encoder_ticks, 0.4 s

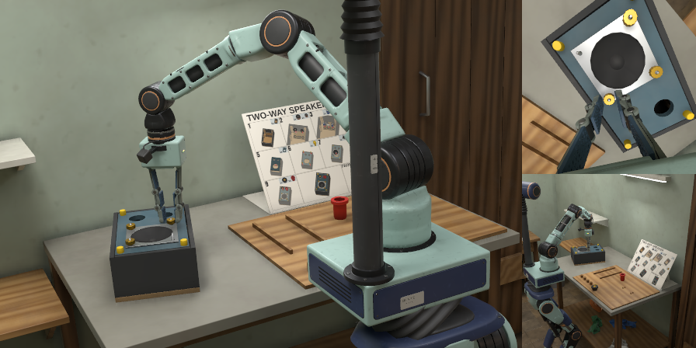R joints -13 45 28 78 -22 62 -101, 533 300 145, 0 0 -100, 55 83 0, 26. Torso joints 355. Base. Camera -1165 812 796, 87 -39 -31, -43 -90 -7
1896,2563,2370,2940,1792,2752,895,26,355,0,0,2048

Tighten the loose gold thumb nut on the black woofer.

1915,2576,2403,2940,1764,2754,753,10,355,0,0,2048
